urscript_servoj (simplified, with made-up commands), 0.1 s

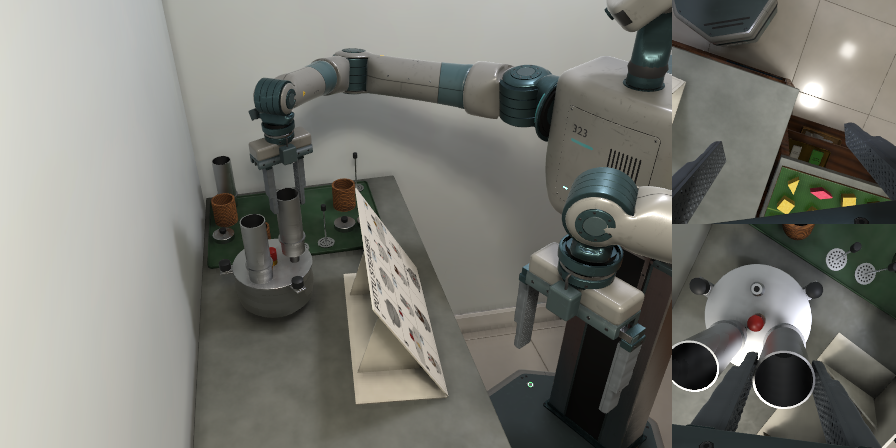R joints 82 71 -71 103 -90 102 125, 540 -494 281, 0 0 -100, -100 7 0, 56. L joints 114 47 -96 109 -71 96 -118, 548 251 398, 0 0 -100, 0 100 0, 128. Torso joints 752. Base. Camera 1094 558 1050, -44 -69 -58, -82 57 -5
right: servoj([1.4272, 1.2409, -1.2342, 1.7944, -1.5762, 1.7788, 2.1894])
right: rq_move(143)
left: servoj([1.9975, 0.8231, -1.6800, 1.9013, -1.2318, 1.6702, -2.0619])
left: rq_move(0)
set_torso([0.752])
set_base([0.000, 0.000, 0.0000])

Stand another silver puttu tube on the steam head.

right: servoj([1.4231, 1.2410, -1.2353, 1.7970, -1.5782, 1.7742, 2.1922])
right: rq_move(163)
set_base([0.000, 0.000, -0.0003])
